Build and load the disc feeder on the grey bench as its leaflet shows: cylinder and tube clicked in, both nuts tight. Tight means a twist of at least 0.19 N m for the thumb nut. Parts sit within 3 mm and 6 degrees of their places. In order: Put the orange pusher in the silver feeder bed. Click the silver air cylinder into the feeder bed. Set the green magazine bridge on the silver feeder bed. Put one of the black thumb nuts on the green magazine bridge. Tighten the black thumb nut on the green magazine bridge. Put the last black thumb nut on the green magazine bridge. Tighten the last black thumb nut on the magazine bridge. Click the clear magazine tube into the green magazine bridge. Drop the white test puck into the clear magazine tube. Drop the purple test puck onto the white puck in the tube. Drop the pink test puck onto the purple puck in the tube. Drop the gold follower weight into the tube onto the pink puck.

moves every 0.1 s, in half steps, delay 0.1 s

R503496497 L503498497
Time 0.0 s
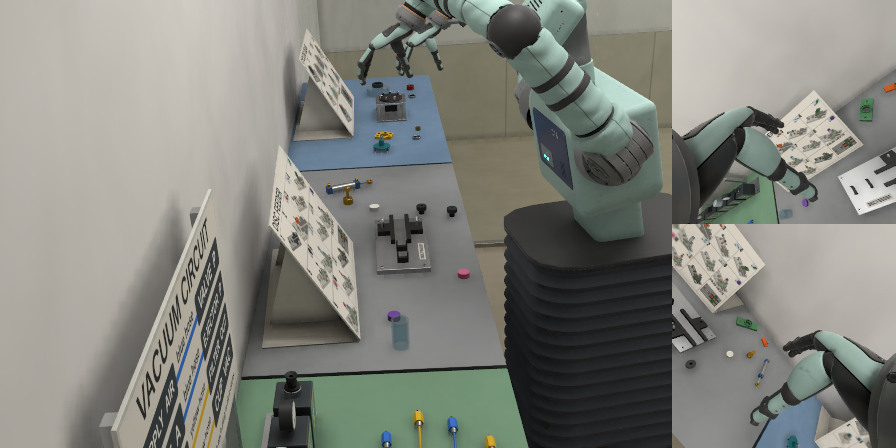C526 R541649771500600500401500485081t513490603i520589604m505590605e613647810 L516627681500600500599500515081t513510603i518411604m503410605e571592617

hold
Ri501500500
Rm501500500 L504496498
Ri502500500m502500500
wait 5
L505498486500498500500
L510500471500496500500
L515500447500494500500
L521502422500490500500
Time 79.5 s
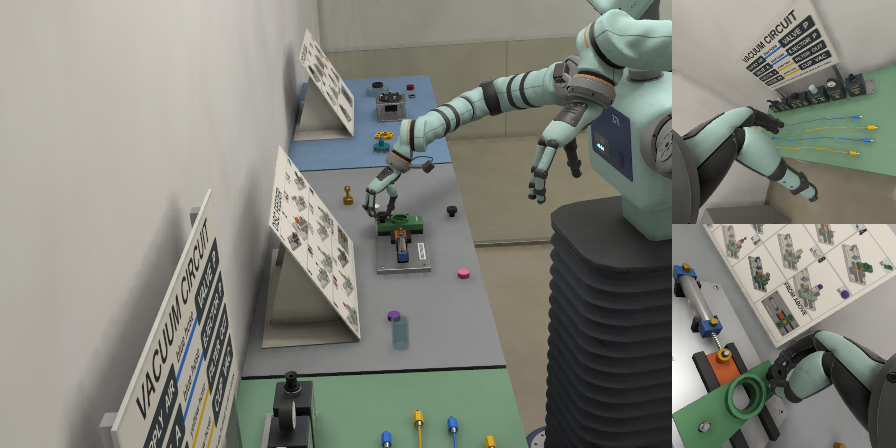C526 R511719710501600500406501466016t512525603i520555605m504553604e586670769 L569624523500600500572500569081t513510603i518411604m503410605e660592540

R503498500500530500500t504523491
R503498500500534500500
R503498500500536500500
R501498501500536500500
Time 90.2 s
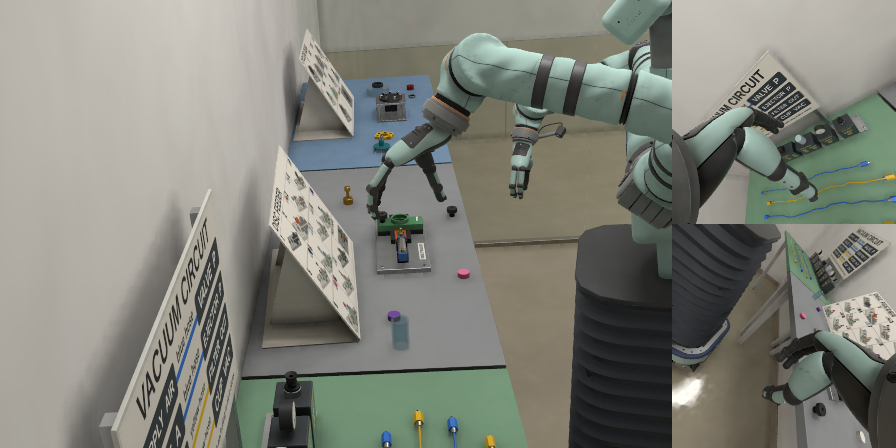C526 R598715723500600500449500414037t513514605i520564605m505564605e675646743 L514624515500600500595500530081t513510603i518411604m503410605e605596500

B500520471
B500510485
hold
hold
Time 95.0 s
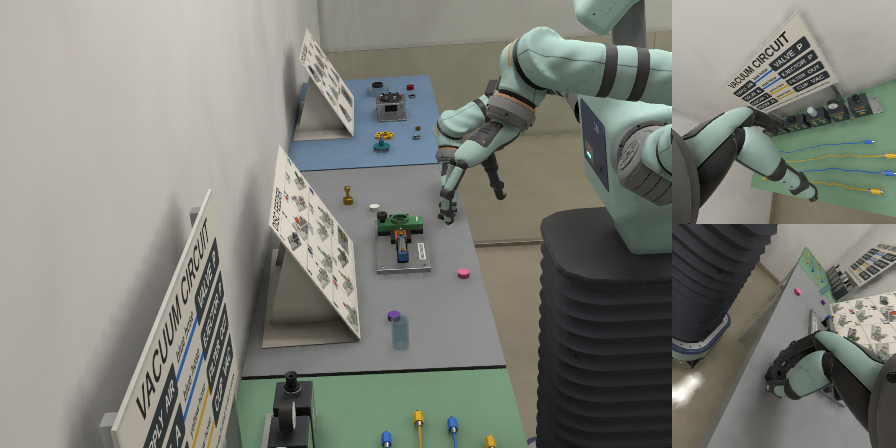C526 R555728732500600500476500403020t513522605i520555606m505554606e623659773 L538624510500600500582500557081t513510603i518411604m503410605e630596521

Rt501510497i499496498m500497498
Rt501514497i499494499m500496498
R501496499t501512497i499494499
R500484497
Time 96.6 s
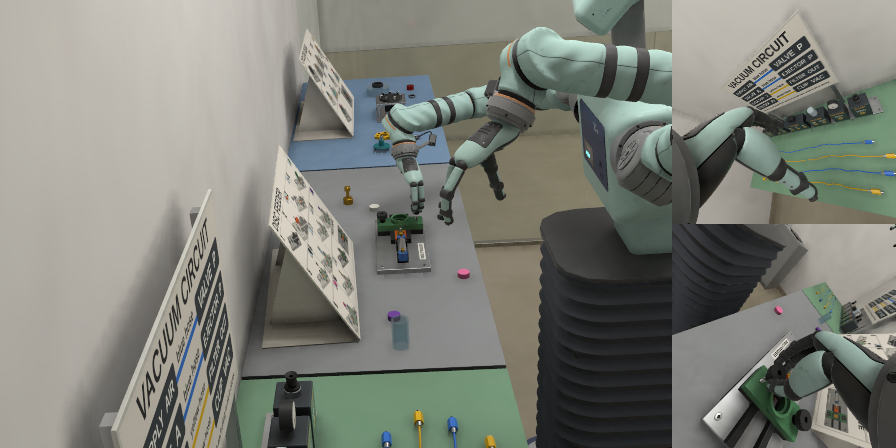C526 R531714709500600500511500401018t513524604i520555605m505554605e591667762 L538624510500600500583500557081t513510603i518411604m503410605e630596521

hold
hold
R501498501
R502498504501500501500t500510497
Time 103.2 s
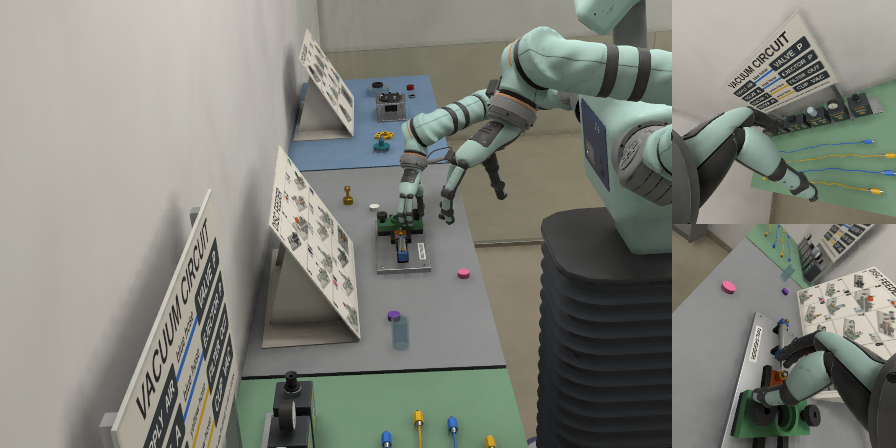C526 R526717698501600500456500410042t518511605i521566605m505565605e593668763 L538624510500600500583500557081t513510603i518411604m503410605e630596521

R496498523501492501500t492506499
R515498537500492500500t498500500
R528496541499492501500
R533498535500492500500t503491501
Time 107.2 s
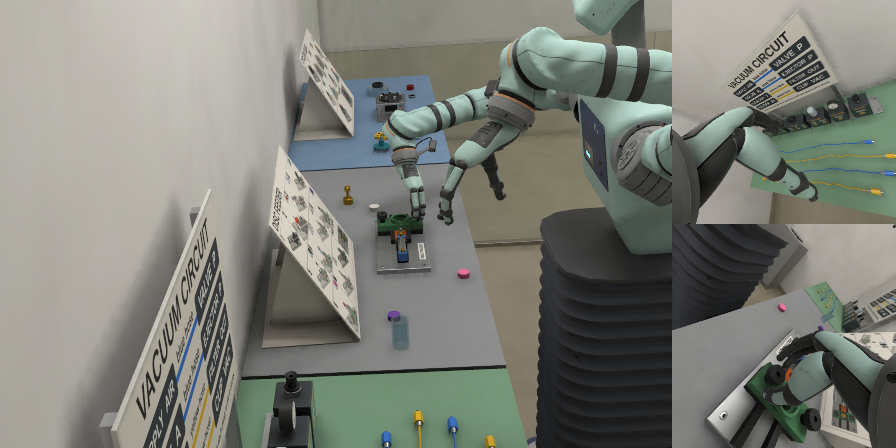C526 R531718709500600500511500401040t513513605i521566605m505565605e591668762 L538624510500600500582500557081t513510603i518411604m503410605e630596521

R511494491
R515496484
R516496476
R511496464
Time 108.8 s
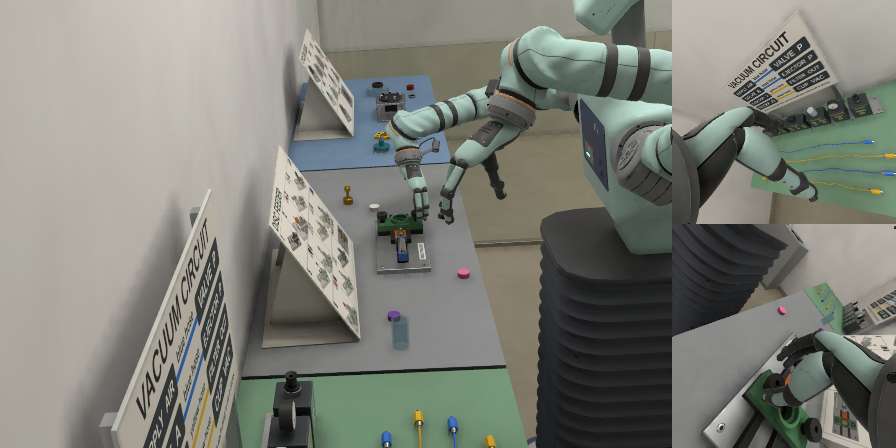C526 R534718706500600500511500401043t514510605i521566605m505565605e592668762 L538623510500600500583500556081t513510603i518411604m503410605e630596521

R501498450t499503500
R493496454t496507500
R485496465t493512500
R478496491t489512499
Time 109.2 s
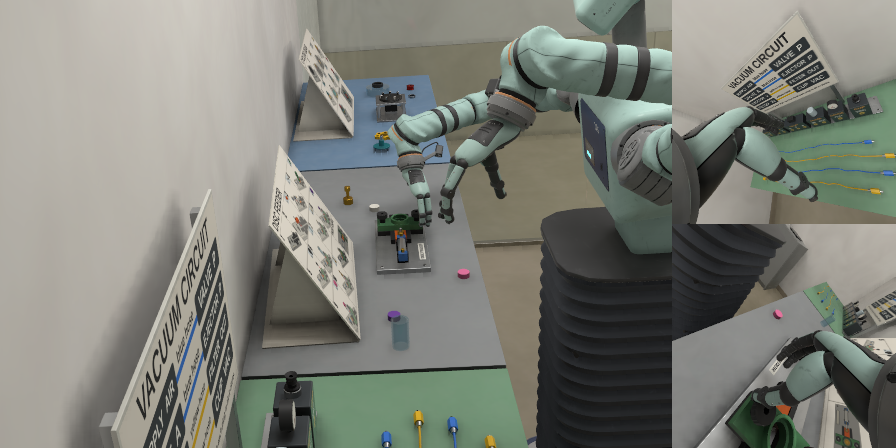C526 R533718698500600500510500401046t523507605i521566605m505565605e588670759 L538623510500600500583500556081t513510603i518411604m503410605e630596521

R477496514t487511499
R482496527t484510499
R482498529t479506499
R470498516t476500500
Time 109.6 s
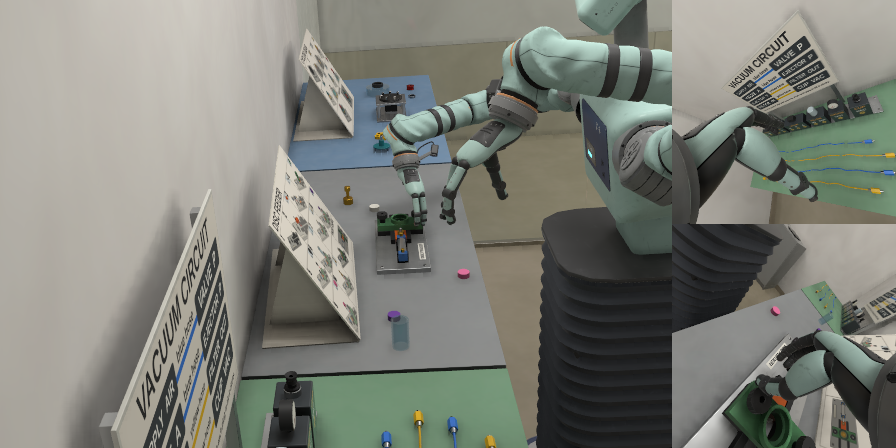C526 R531718701501600500510500400031t527522603i521566605m505565605e588669759 L539624510500600500583500557081t513510603i518411604m503410605e630596521

R461500505t478491501
R475500513t493490501
R497496527t504493501
R517494532t508495501
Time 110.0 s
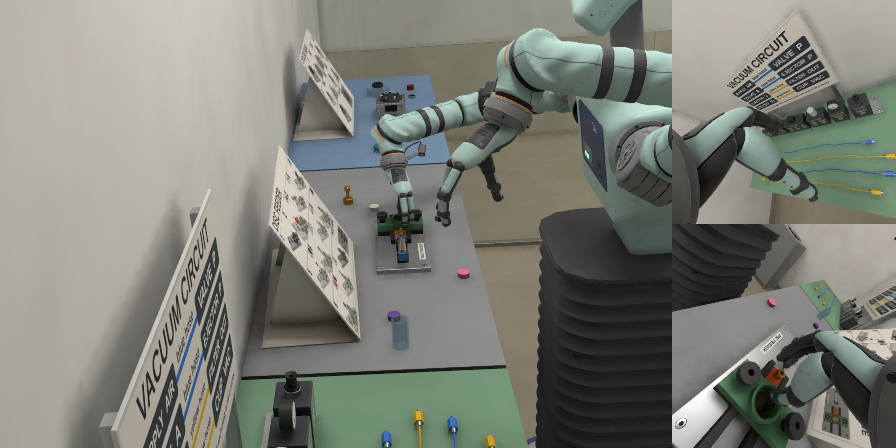C526 R524718704501600500511499401036t504517603i521566605m505565605e584670757 L537624510500600500582500557081t513510603i518411604m503410605e630596521

R527494530t507497501
R531498519
R527500508
R517498502
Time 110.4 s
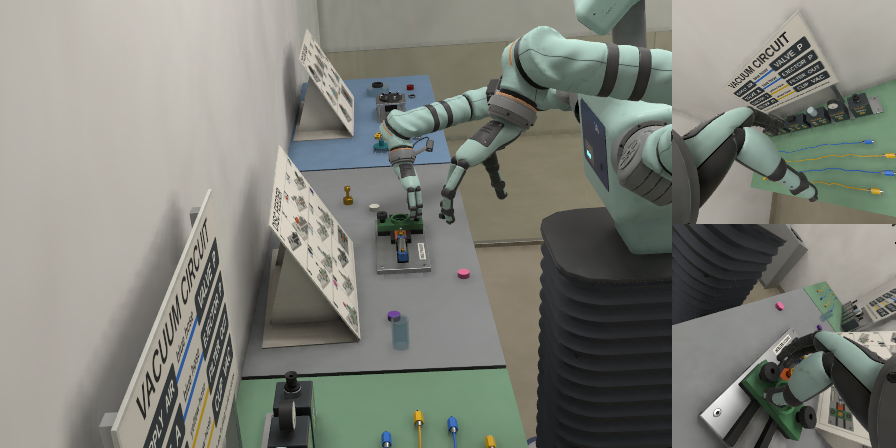C526 R530718709500600500511500401040t512513604i521566605m505565605e590668762 L538624510500600500583500557081t513510603i518411604m503410605e630596521

hold
hold
hold
R503500503t500501500
R503502503501502501500t501506499i499497499m500497499
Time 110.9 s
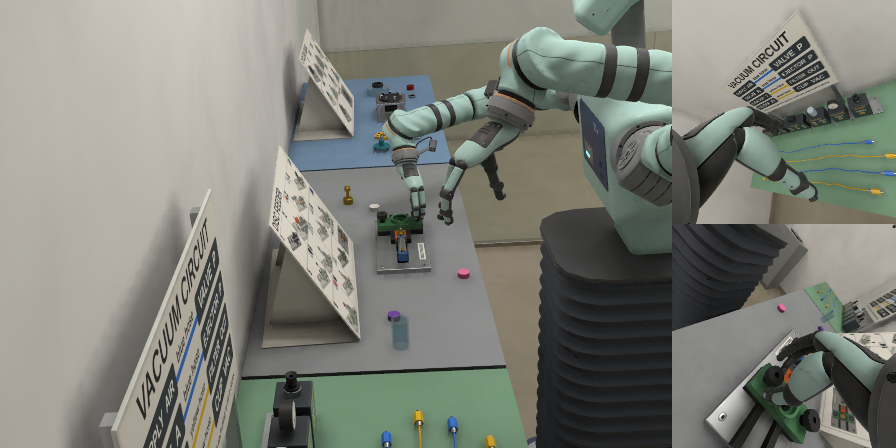C526 R531718709500600500511500401040t512513604i521566605m505565605e591667762 L538624510500600500582500557081t513510603i518411604m503410605e630596521

R503502500t500502500i499498500m500498500
R503500500500500500500t500504500i500495500m500495500
Rt500504500m500496500
Rt500504500i500496500m500495500
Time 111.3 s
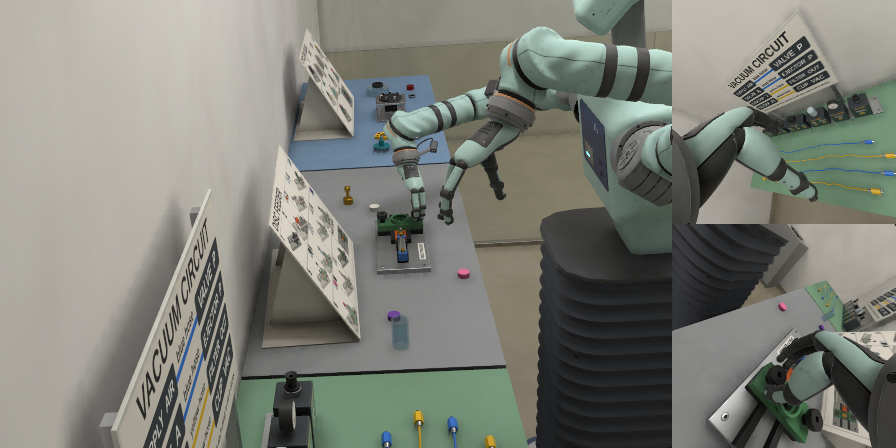C526 R531719709500600500510500401032t513517604i520562605m505562605e591668762 L538624510500600500582500557081t513510603i518411604m503410605e630596521

R500496500t500504500i500496500m500495500
Rt500503500i500496500m500495500
Rt500503500i500496500m500495500
Rt500504500i500496500m500495500
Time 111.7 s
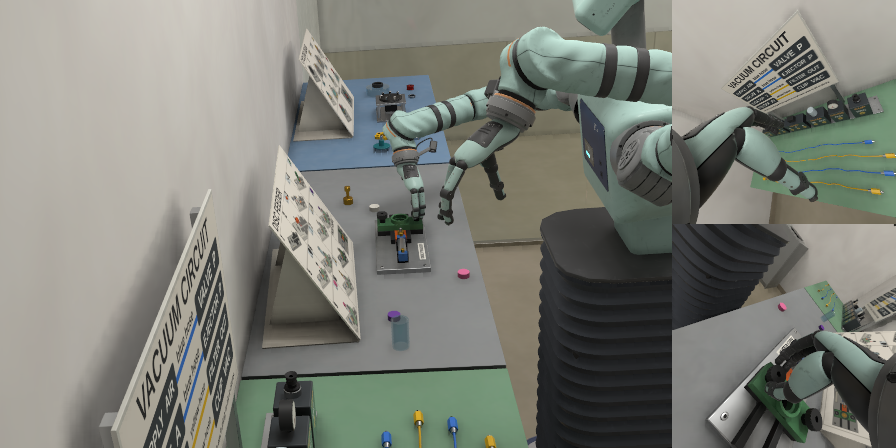C526 R531718709500600500510500401023t513521604i520557605m505556605e591668762 L538624510500600500583500557081t513510603i518411604m503410605e630596521

Rt500499500i500496500m500495500
Ri500496500m501500500
Rt500505499i500499500m500497499
Rt501517496i499495498m500493497
Rt502525492i498489496m499488495
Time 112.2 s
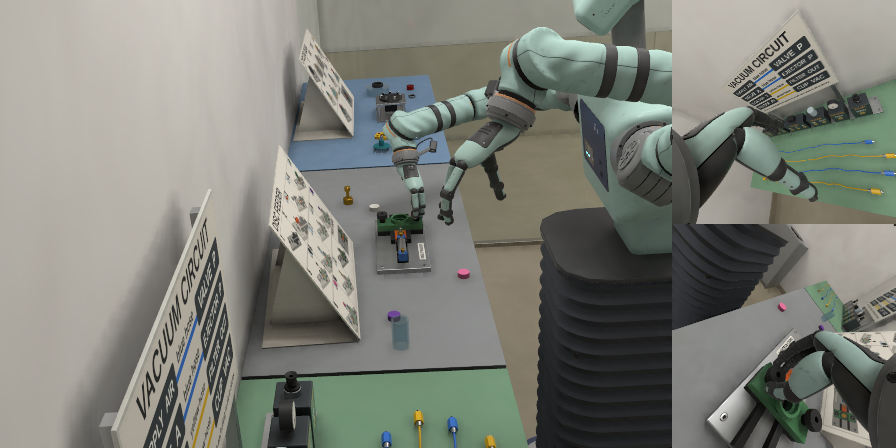C526 R531718709500600500510500401020t513521604i520554605m506554606e591668762 L538624510500600500582500557081t513510603i518411604m503410605e630596521

R503498500500502500500t501520494i498491497m499490496
R503498500500516500500i498490497m499489495
R503496500500532500500
R503496500500538500500
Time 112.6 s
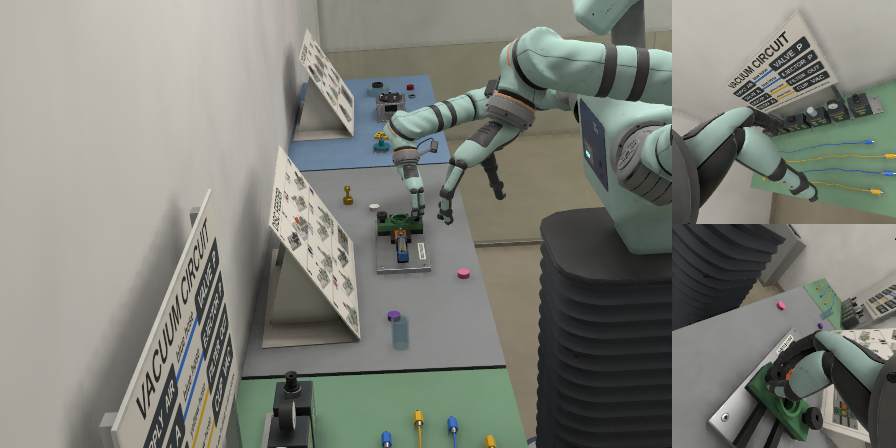C526 R531718709500600500505500400017t512523604i520553605m505552605e592668763 L538624510500600500583500556081t513510603i518411604m503410605e630596521

R501498501499538501500t504521493
R501498501499538501500t506524491i499490496m500488494
R501498501500538500500t508526490i498489496m500486494
R500498500500538500500t509527489i498489496m500485493
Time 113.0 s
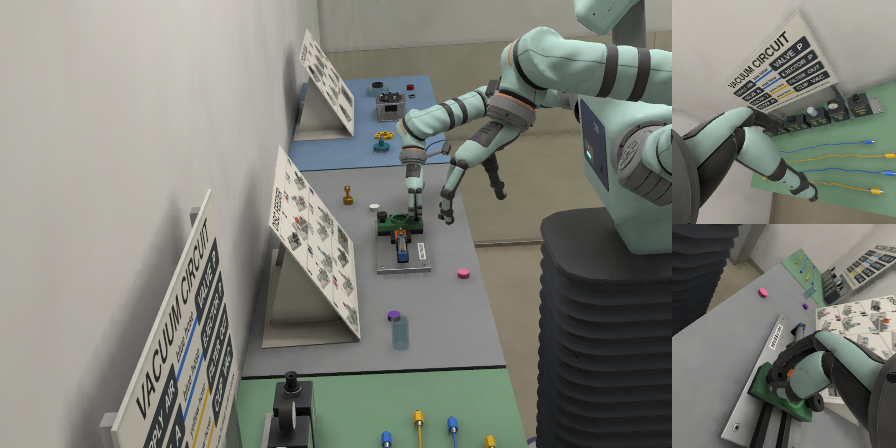C526 R531718709500600500477500403016t508523604i520552605m505553605e598666766 L538624510500600500583500557081t513510603i518411604m503410605e630596521

R500496500500538500500m499484493
R501496501500540500500t511527489
R501498501500540500500e517496507
R501498501500538500500
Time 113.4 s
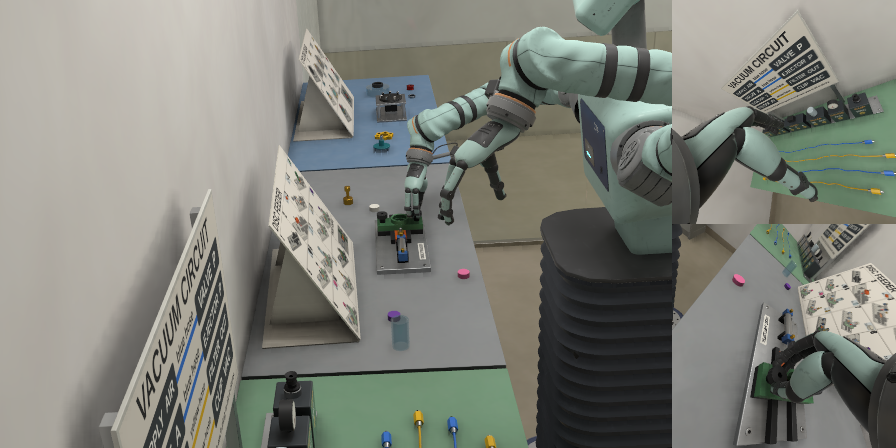C526 R531718709500600500446500416016t507524604i521551605m505554606e603663768 L538624510500600500582500557081t513510603i518411604m503410605e630596521

R500496500500538500500
R503498500500540500500t514527489i497488496m499483492
R504496498500540500500
R504496498501540501500
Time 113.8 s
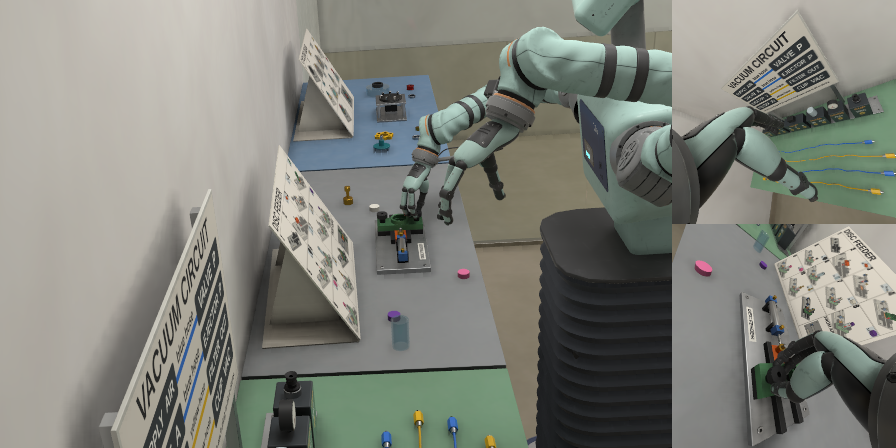C526 R531719709501600500424500435014t506525603i521552605m504552606e605663769 L538624510500600500583500557081t513510603i518411604m503410605e630596521

R504496498501540501500t517527489i497487495m501486493
R504496498500540500500
R505496497500538500500
R503498497500538500500
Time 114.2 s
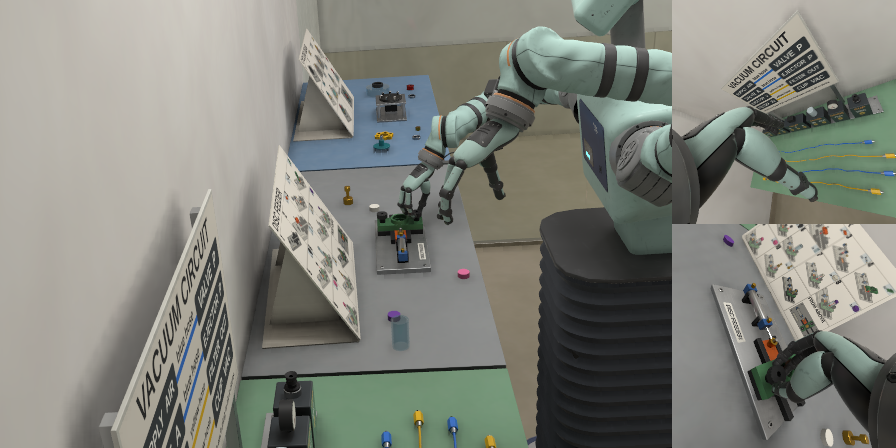C526 R531718709500600500410500456014t507525604i521552605m504552605e606664769 L538624510500600500583500557081t513510603i518411604m503410605e630596521

R503498497500538500500t516527488i496487494m500484492
R503496497500524500500
Rt518527488
hold
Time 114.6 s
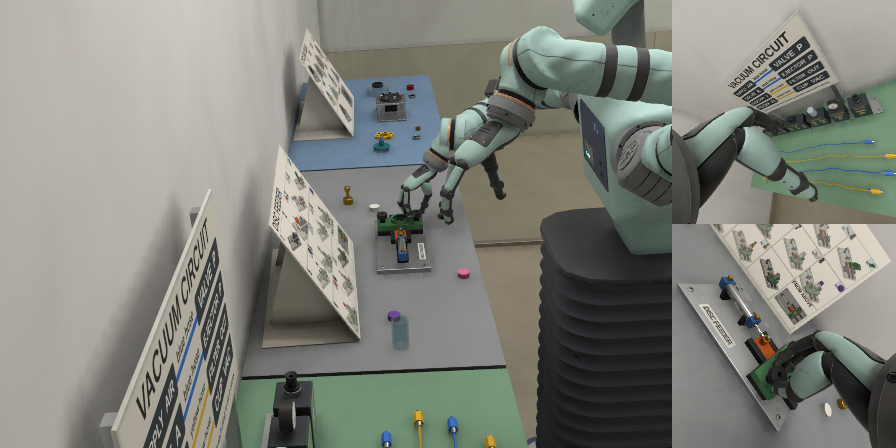C526 R531718709500600500402500478015t507525604i521552605m504553605e606668768 L538624510500600500583500557081t513510603i518411604m503410605e630596521

hold
Rt512522492i498489496m500489495
R504496496501502499500t505507499i499496499m500496499
Rt500499500i500501500m500501500
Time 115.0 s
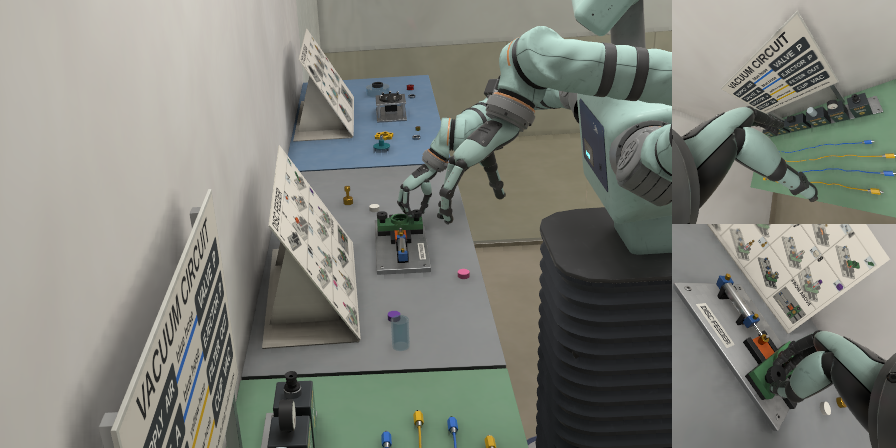C526 R531718709500600500402500479016t507524604i521552605m504552605e605668768 L538624510500600500583500557081t513510603i518411604m503410605e630596521

Rt501499500m500501500
Rt502498500i500502500m500501500
R504496498t502498500i500502500m500502499
Rt502495500i500506500m500505499
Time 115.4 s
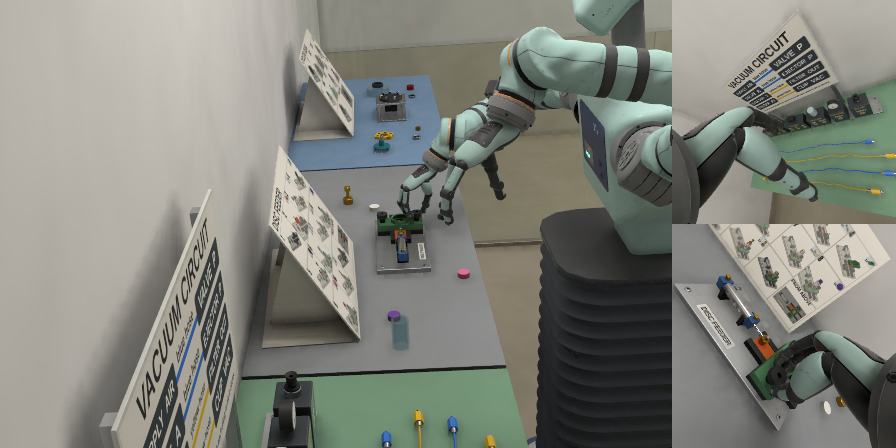C526 R531718709500600500402500479021t507521604i521555605m504555606e605668768 L538624510500600500582500557081t513510603i518411604m503410605e630596521

Rt504494500i500508500m501508499
Rt504496500i500506500
Rm501503500
R501490499t502500500i499501500
